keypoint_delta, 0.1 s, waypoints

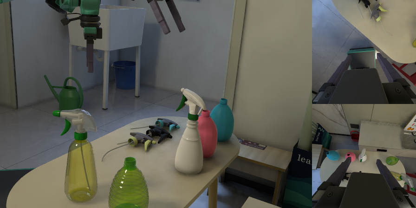R 58 105 1037, 46 84 -29, -53 0 -85, 80. L -218 269 1213, 0 100 0, 23 0 -97, 80. Camera 533, 2 31 95, 100 -6 0

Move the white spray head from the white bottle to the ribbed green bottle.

R500529499500501503503501502 L500530500500499499500499499
